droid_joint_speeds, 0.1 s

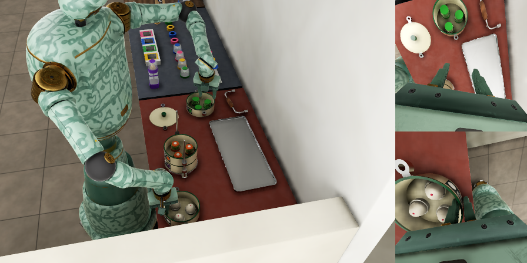R joints 67 33 -119 79 -123 53 -78, 401 -238 817, 0 -1 -100, -84 -55 0, 13. L joints 84 49 -104 107 -138 100 -57, 417 281 1031, 0 21 -98, 100 4 1, 54. Torso joints 484. Base. Camera 777 -999 2134, -21 67 -71, 95 32 2

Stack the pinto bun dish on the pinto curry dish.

[0.00, 0.00, 0.00, 0.00, 0.00, 0.00, 0.00, 1.00, 0.00, 0.00, 0.00, 0.00, 0.00, 0.00, 0.00, 0.51, 0.000, 0.000, 0.000, 0.00]
